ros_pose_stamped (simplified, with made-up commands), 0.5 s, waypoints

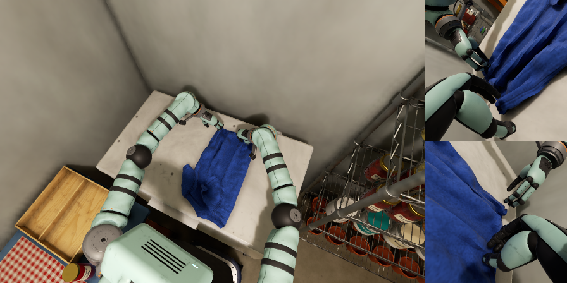R 681 21 71, 16 -5 -99, 28 96 0, 11, tips 12 28 105, 17 51 106, 3 51 106. L 688 180 85, 16 1 -99, -7 100 0, 44, tips 13 -11 104, 18 -68 105, 4 -68 105. Base. Camera 217 -120 966, 40 27 -88, 42 -90 -8
right_pose: {position: {x: 0.6808, y: 0.0206, z: 0.0714}, orientation: {x: 0.141, y: 0.986, z: -0.011, w: 0.084}}
right_gripper: {position: 0.0107}
right_thumb: {thumb_x: 0.0123, thumb_y: 0.0276, thumb_z: 0.1045}
right_index: {index_x: 0.0175, index_y: 0.0505, index_z: 0.1057}
right_middle: {middle_x: 0.0033, middle_y: 0.0513, middle_z: 0.1055}
left_pose: {position: {x: 0.6881, y: 0.1801, z: 0.0845}, orientation: {x: -0.033, y: 0.996, z: 0.001, w: 0.081}}
left_gripper: {position: 0.0437}
left_thumb: {thumb_x: 0.0131, thumb_y: -0.0114, thumb_z: 0.1044}
left_index: {index_x: 0.0178, index_y: -0.0679, index_z: 0.1050}
left_middle: {middle_x: 0.0038, middle_y: -0.0676, middle_z: 0.1051}
base: {forward: 0.0000, left: 0.0000, turn_left: 0.000}

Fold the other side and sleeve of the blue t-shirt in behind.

right_pose: {position: {x: 0.6808, y: 0.0210, z: 0.0702}, orientation: {x: 0.140, y: 0.986, z: -0.010, w: 0.085}}
right_gripper: {position: 0.0106}
right_thumb: {thumb_x: 0.0123, thumb_y: 0.0273, thumb_z: 0.1046}
right_index: {index_x: 0.0174, index_y: 0.0504, index_z: 0.1057}
right_middle: {middle_x: 0.0033, middle_y: 0.0507, middle_z: 0.1058}
left_pose: {position: {x: 0.6904, y: 0.1798, z: 0.0816}, orientation: {x: -0.033, y: 0.996, z: 0.003, w: 0.086}}
left_gripper: {position: 0.0442}
left_index: {index_x: 0.0178, index_y: -0.0677, index_z: 0.1050}
left_middle: {middle_x: 0.0037, middle_y: -0.0674, middle_z: 0.1051}
base: {forward: 0.0001, left: 0.0000, turn_left: 0.000}
